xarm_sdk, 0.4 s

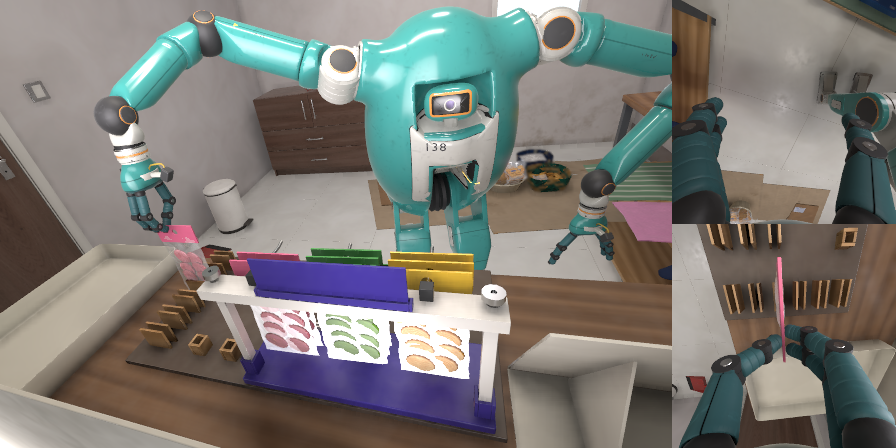R 274 -674 978, 8 -4 -100, 96 -27 8, 1, tips 0 -10 146, 12 8 147, -12 9 146. L 117 364 589, 0 0 -100, -1 -100 0, 126, tips 0 75 145, 12 -74 147, -12 -74 147. Base. Camera 909 -218 1298, -85 -10 -52, -1 98 -18
right.set_servo_cartesian([274.4, -673.5, 977.5, 175.2, 0.8, 74.0])
right.set_gripper_position(10)
right.move_thumb(0.0, -10.2, 145.6)
right.move_index(11.5, 7.6, 146.8)
right.move_middle(-11.5, 9.2, 146.4)
left.set_servo_cartesian([116.7, 363.7, 588.6, 179.8, 0.1, -0.5])
left.set_gripper_position(850)
left.move_thumb(0.0, 75.1, 145.4)
left.move_index(11.5, -74.1, 146.5)
left.move_middle(-11.5, -74.1, 146.5)
base.move(0.0, 0.0, 0.0)

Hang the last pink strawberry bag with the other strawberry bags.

right.set_servo_cartesian([274.4, -673.5, 982.8, 175.2, 0.8, 74.0])
right.set_gripper_position(0)
right.move_thumb(0.0, -1.7, 142.1)
right.move_index(11.5, 0.6, 144.3)
right.move_middle(-11.5, 3.7, 144.2)
